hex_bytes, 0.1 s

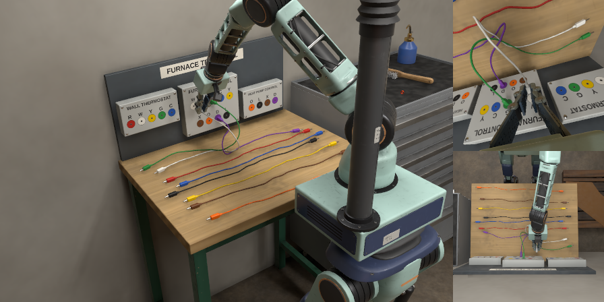R -125 618 1451, -30 82 48, -85 0 -52, 11. Base. Camera 785, -3 48 88, 100 6 0

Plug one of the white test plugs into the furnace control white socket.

7BA7FD82B800800800FFF800800800
